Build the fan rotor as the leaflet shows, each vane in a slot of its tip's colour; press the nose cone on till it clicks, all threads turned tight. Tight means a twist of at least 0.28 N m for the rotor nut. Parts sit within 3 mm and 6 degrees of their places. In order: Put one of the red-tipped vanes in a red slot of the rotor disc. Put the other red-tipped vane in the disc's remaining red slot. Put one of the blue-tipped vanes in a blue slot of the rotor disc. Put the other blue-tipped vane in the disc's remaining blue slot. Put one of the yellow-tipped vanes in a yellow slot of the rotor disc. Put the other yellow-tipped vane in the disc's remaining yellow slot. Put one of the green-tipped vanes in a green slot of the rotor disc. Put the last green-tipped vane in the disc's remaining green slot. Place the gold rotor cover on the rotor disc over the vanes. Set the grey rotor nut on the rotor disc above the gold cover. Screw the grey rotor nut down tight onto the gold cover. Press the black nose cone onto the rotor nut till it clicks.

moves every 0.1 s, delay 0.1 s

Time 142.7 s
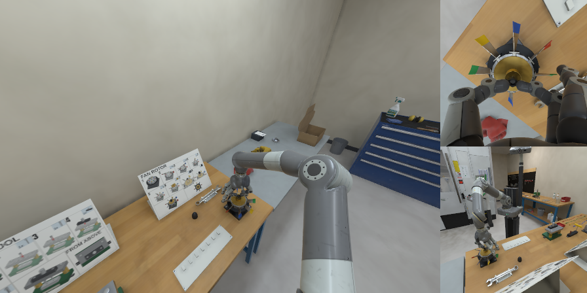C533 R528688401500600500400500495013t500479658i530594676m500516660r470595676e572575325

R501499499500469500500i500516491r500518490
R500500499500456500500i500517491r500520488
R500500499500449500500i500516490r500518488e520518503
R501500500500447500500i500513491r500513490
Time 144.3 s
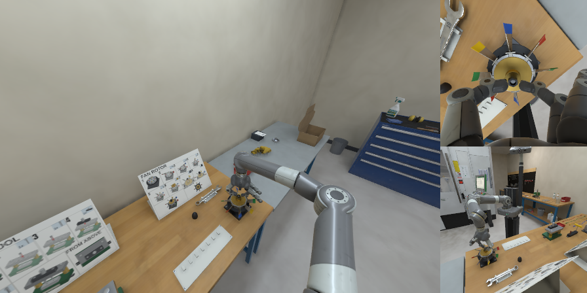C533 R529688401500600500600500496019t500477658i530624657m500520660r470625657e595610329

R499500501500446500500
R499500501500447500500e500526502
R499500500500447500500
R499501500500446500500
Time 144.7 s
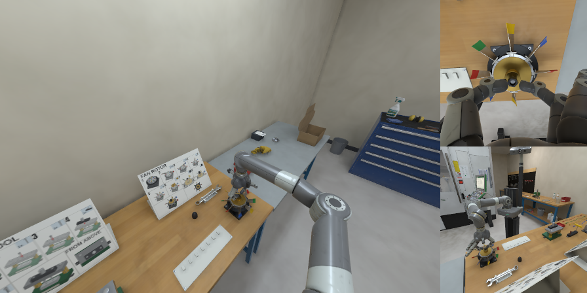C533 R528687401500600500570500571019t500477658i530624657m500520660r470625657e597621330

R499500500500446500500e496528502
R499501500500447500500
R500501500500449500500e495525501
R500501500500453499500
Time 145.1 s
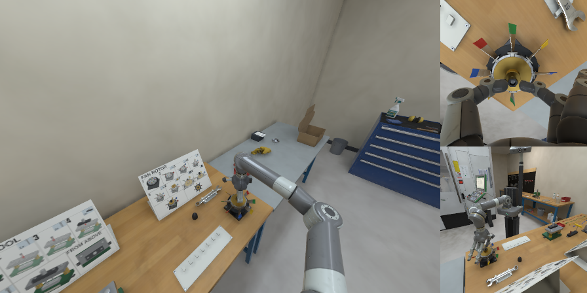C533 R528689401499600500494500600019t500477658i530624657m500520660r470625657e595635330

R499500500500464499500e494517501
R499500500500478499500
R500501499500490500500
R500500500500497500500
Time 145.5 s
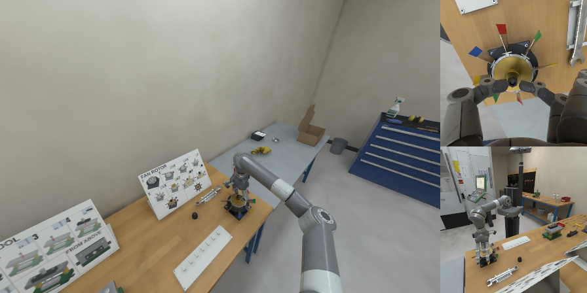C533 R528689401500600500449500586019t500477658i530624657m500520660r470625657e593642330

hold
hold
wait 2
Rt500505500m500495500
hold
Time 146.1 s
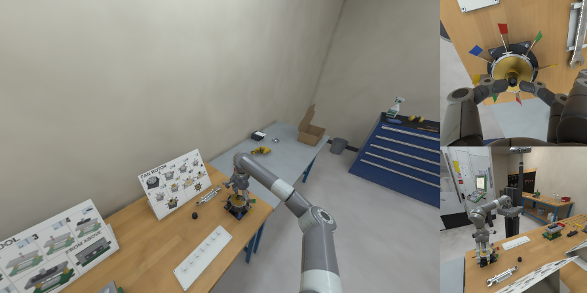C533 R528689401500600500448500585019t500477658i530624657m500520660r470625657e593642330

hold
Rt500499500m500495500
Rm500495500
Rt500500499m500500501
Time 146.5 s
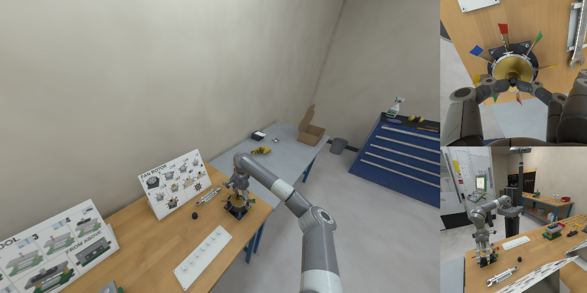C533 R528689401500600500448500586012t500480658i530624657m500515660r470625657e593642331

Rt500503499i500499500m500497498r500498502
Rt500505498i500496504m500494496r500494505
Rt500506497i500492507m500491495r500493506
Ri500492507r500492506
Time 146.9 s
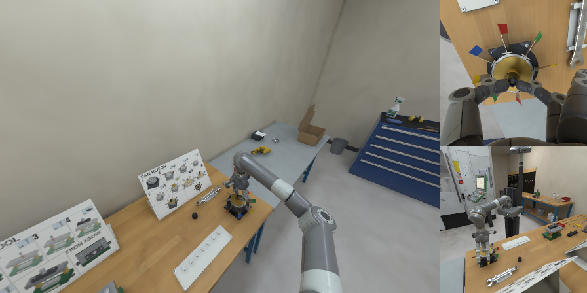C533 R528689401500600500448500586011t500480658i530621660m500514660r470623658e593642331

R500500500500504500500t500507497i500491507m500490495r500492506
R500500500500512500500i500493505r500492506
R501500500500524500500i500495503r500492505e503490500
R501500500500538500500i500497502m500490494r500492505
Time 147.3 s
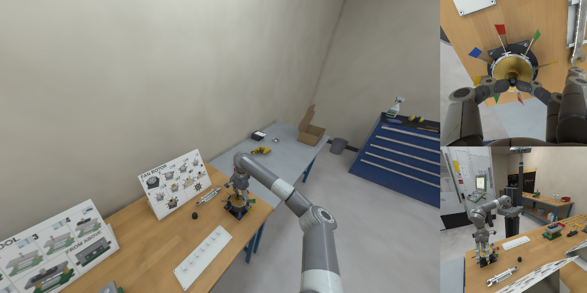C533 R528689401500600500456500590011t500480658i530611668m500514661r470613666e594640330

R501500500500548500500i500496502r500492505e506478499
R501500500500552500500i500495503r500492505e505477499
R501500500500553500500r500492505e504476499
R501500499500554500500i500495503r500492504e504477498
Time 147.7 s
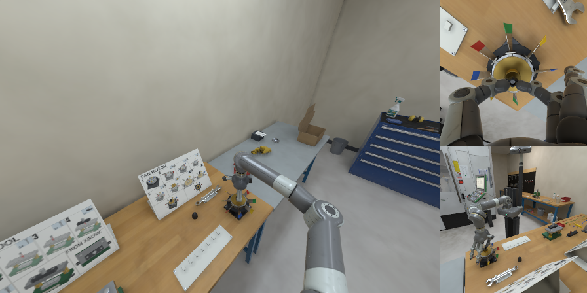C533 R528688401500600500523500597011t500480658i530606671m500515660r470604672e596631330

R501500499500554500500
R500500499500554500500e501474498
R500500499500554500500
R500500499500553500500e498475498
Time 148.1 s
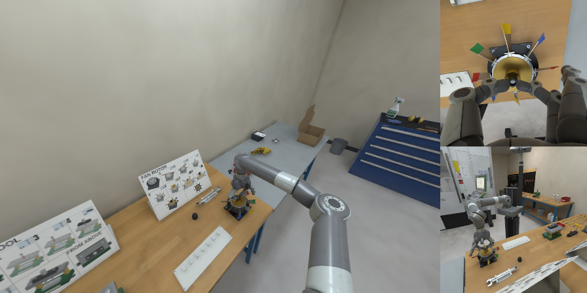C533 R528690401500600500588500548011t500480658i530601674m500515660r470596676e596621330

R500500499500553499500
R500500499500554500500e495474498
R500500499500554500500
R500500499500554500500e492475498
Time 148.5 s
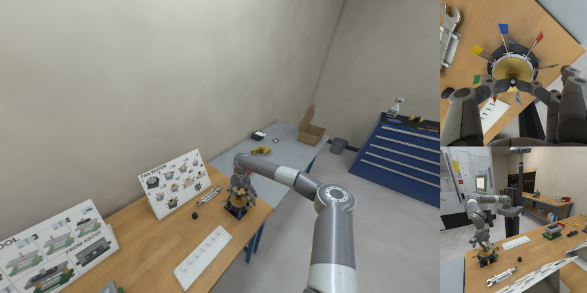C533 R529689401500600500594500467011t500480658i530601674m500515660r470596676e595608329

R499500499500553500500
R499500499500553500500e489476498
R499500499500554500500
R499500500500554500500e486476498
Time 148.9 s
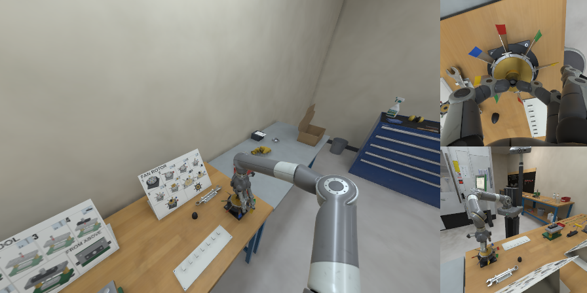C533 R528689401500600500539500408011t500480658i530601674m500515660r470596676e591596327

R499500500499553500500
R499500500499553500500e483479498
R499500500500554500500
R499500500500554500500e482480498
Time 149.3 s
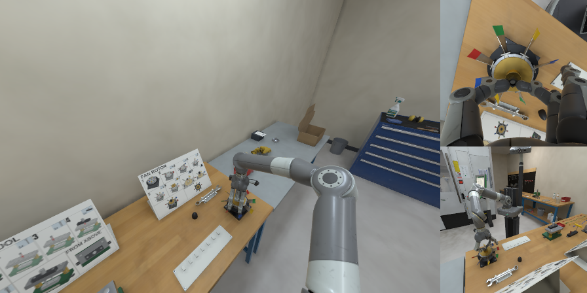C533 R528689400500600500457500410011t500480658i530601674m500515660r470596676e584586326

R499500501500553500500
R500500501500551500500
R500500501500542500500
R500500501500528500500e490493499
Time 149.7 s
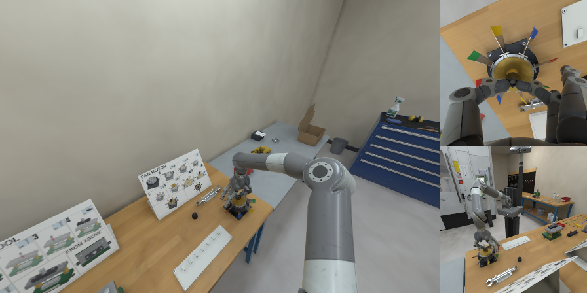C533 R528689401500600500405500470011t500480658i530601674m500515660r470596676e575577325

R500500500500516500500
hold
hold
hold
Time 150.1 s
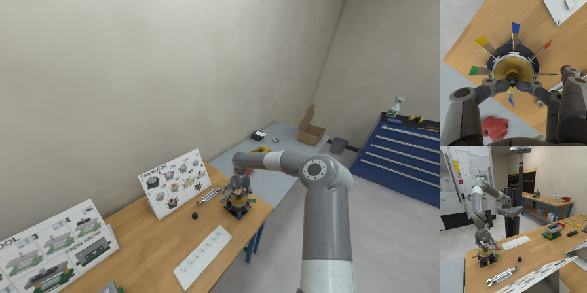C533 R528689401500600500400500499011t500480658i530601674m500515660r470596676e572574325

R500499500t500503498m500494497r500499500
Rt500499500m500499500r500501500
R500498500t500498500m500502500r500501500
R500498500500499500500t500497500m500503500
R500499500500492500500t500496500i500502499m500506500r500501499
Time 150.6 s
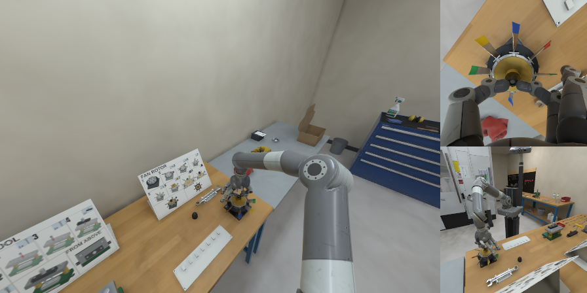C533 R528688401500600500400500498012t500479658i530601674m500515660r470597676e572574325

R500501500500483500500t500498500i500512492r500514492
R501501500500469500500i500517488r500520488
R501501499500456500500i500517488r500519488e518516503
R501500499500450500500i500513490r500515489
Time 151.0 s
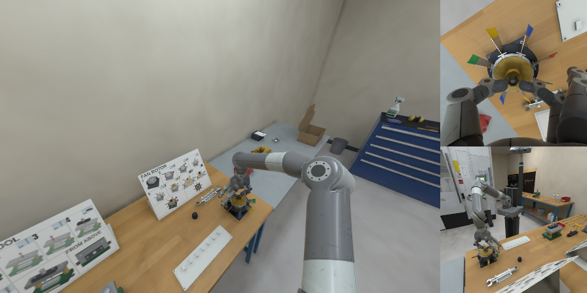C533 R528688401500600500408500462020t500477658i530613666m500520661r470611667e575576325

R501500499500447500500r500510492e520521503
R500500500500446500500i500503497
R501501500500447500500i500504497r500503497
R501501500500447500500e517523503
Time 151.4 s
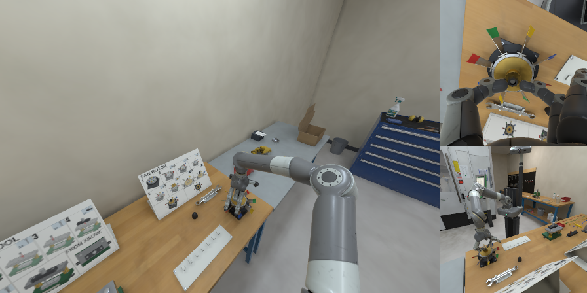C533 R528688401500600500465500406020t500477658i530621660m500521661r470623658e584585326

R500500500500446500500i500503497r500501499
R501500500500447500500e515526502
R500500500500447500500
R501501500500446500500e511526502
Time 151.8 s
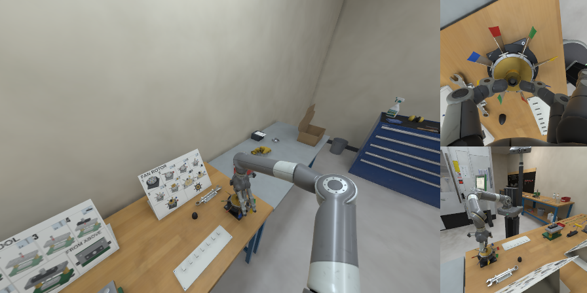C533 R528689400500600499546499411020t500477658i530624657m500521661r470625657e591596328

R500501501500446500500
R500501501500447500500e508527502
R500500501500447500500
R500500500500447500500e506526501
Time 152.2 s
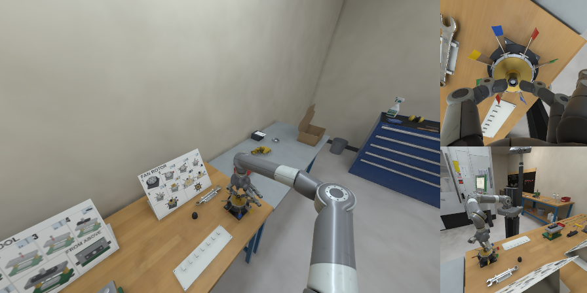C533 R529689401500600500597499475020t500477658i530624657m500521661r470625657e595607329

R500500500500447500500
R500501500500446500500e503529502
R500500501500446500500
R499501500500447500500e500527502
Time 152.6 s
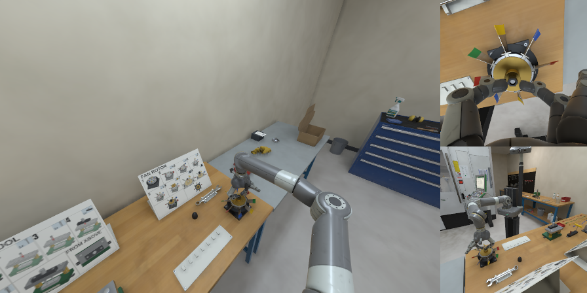C533 R529689401500600500583500555020t500477658i530624657m500521661r470625657e596620329

R499501500500447500500
R499501500500446500500e497527501
R499500500500446500500
R499500500500449500500e495524501
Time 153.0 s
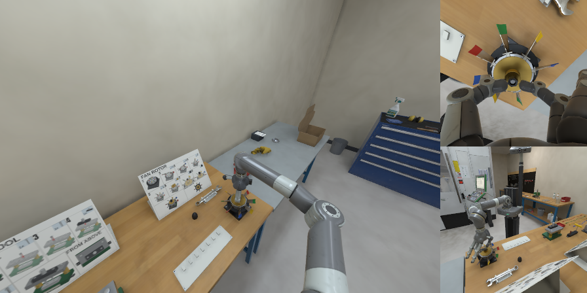C533 R528689401500600500515500599020t500477658i530624657m500521661r470625657e596632330

R499500500500453499500
R499501500500464499500e494517501
R500500500500478500500
R500500499500490500500
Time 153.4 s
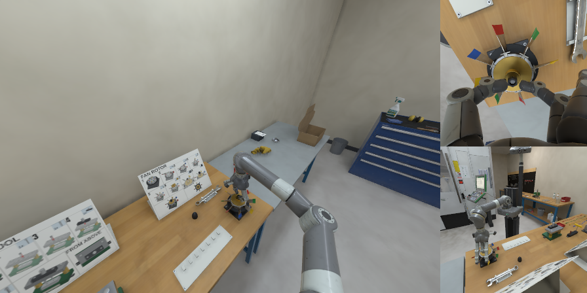C533 R528689401500600500453500588020t500477658i530624657m500521661r470625657e594641330

hold
hold
Rt500504500m500495500
Rt500505500m500494500
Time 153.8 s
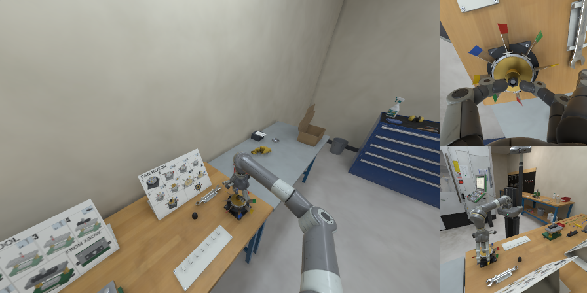C533 R528689401500600500449500586020t500477658i530624657m500521661r470625657e593642330

Rt500505500
Rt500504500m500494500
Rt500499500m500494500
Rt500500499m500497498
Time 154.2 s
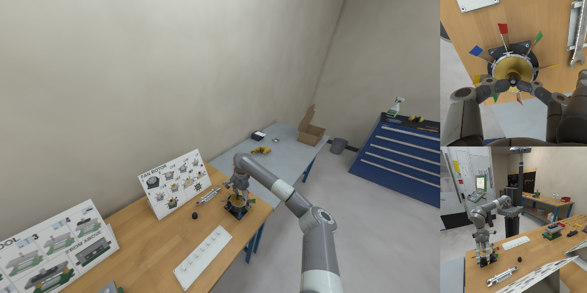C533 R528689401500600500449500586011t500481659i530624657m500515661r470625657e593642330

Rt500503497i500496504m500494495r500496504
Rt500506496i500493506m500491494r500493506
R500500500500501500500i500493506r500493506
R500500500500507500500t500506497i500492506m500489495r500492506
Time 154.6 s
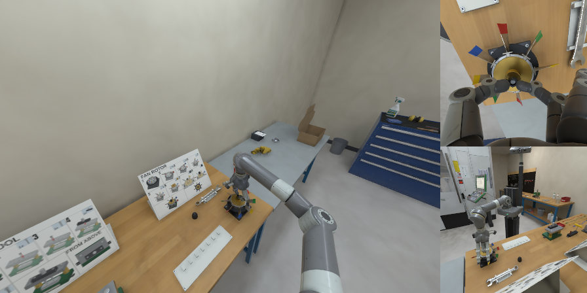C533 R528689401500600500449500586011t500480658i530620661m500515660r470620661e593642330

R500500500500517500500i500492506r500492506
R500500500500531500500i500492506m500489494r500492506e504486500
R500500500500544500500i500492505r500492505e504483500
R501500500500551500500i500492505r500492505
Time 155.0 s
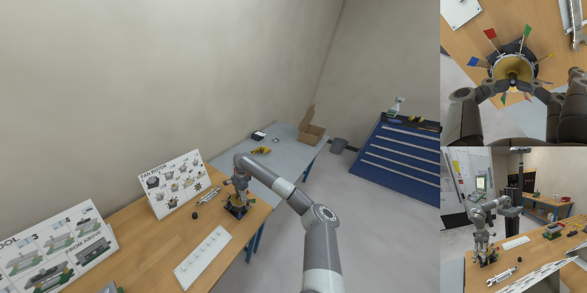C533 R528689401500600500483500599011t500480658i530611668m500515661r470611668e594638330

R501500500500553500500i500493504r500492505e503476500
R501500500500554500500i500492504r500492504
R501500500500554500500e504475497
R500500499500553500500i500494503r500496502
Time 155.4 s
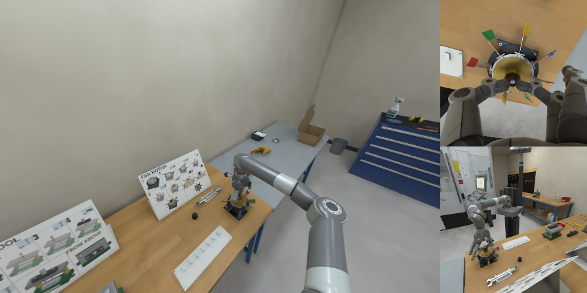C533 R528690401500600500561500579011t500480658i530602673m500515661r470601674e596627330

R500500499500553500500i500494503r500495502e500475498
R500500499500554500500
R500500499500554500500e498476498
R499500499500553500500
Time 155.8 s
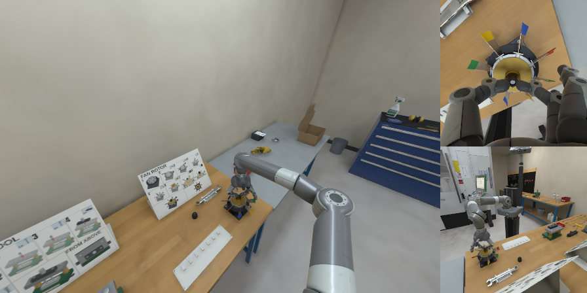C533 R528689401500600500600500508011t500480658i530595676m500515661r470596676e596615329

R499500499500553500500e495475498
R499500499500554500500
R499500500500554500500e491474498
R499500500500554499500
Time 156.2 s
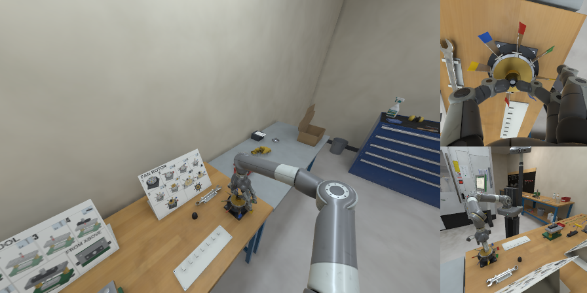C533 R528689401500600500573500431011t500480658i530595676m500515661r470595676e594604328

R499500500500554500500e488476498
R499500500500553500500
R499500500500553500500e485478499
R499500500500554500500
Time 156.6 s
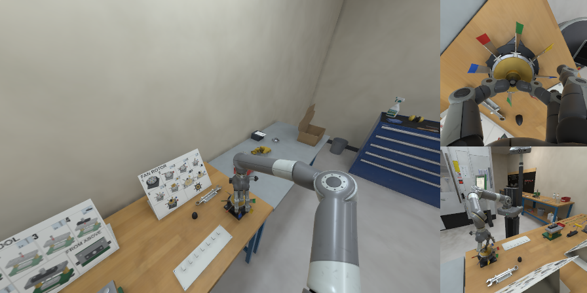C533 R528689401500600500498500400011t500480658i530595676m500515661r470595676e588592327

R499500501500554500500e483479498
R499500501500553500500
R499500501500553500500
R499500501499552500500e481483499
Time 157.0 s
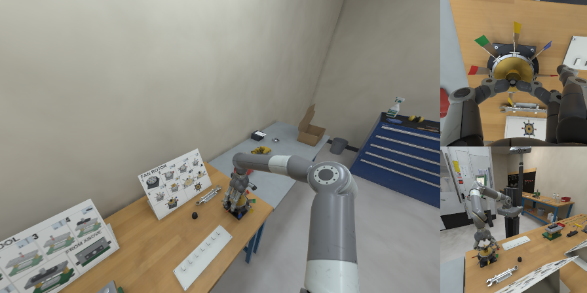C533 R528689401500600501424500435011t500480658i530595676m500515661r470595676e581582326

R499500501499548500500
R500500501500536500500
R500500501500522500500
R500500501500510500500
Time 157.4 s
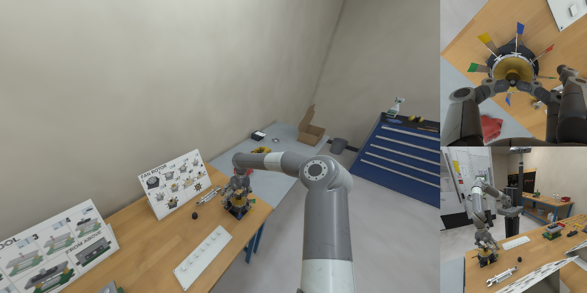C533 R528689401500600500400500493011t500480658i530595676m500515661r470595676e573576325

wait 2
Rt500505498m500492496
R500499500t500502499m500497498
R500498500t500499500m500501500
R500498500500498500500t500498500m500502500
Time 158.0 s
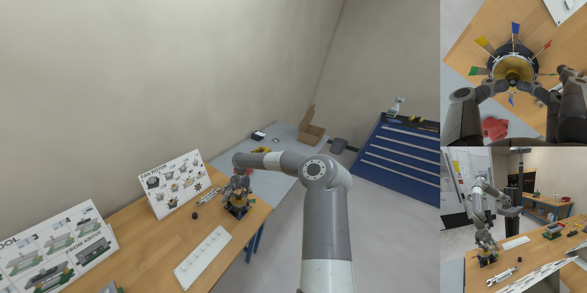C533 R528689401500600500400500499011t500480658i530595676m500515661r470595676e572575325

R500499500500492500500t500496500m500504500
R500501500500483500500t500496500i500507497m500506500r500507497e509508501
R500501500500469500500t500498500i500517491r500518490
R501501499500456500500i500518489r500520488
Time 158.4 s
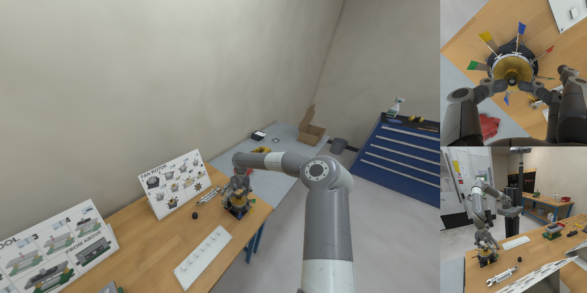C533 R528689401500600500402500479019t500477658i530598675m500519661r470599675e574576325

R501500499500449500500i500515490r500518488e520518503
R501500499500447500500t500501500i500513490r500513490
R501501500500447500500i500511491r500509493
R500501500500446500500i500508493r500506495e517523503
